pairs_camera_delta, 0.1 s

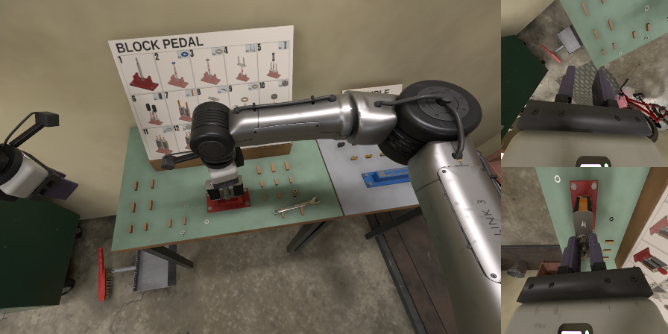R -63 26 523, 0 50 87, -31 -82 47, 17. L -387 37 448, 9 36 93, 85 46 -26, 31. Base. Head -8 60. Camera 609, 0 -50 -87

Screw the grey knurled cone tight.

R: position x=-3 y=+0 z=+0 rotation rx=-0.1 ry=+14.3 rz=+25.8 grip=-3 | L: position x=-1 y=-1 z=-1 | base forward=+0 left=+0 turn_left=+0.0
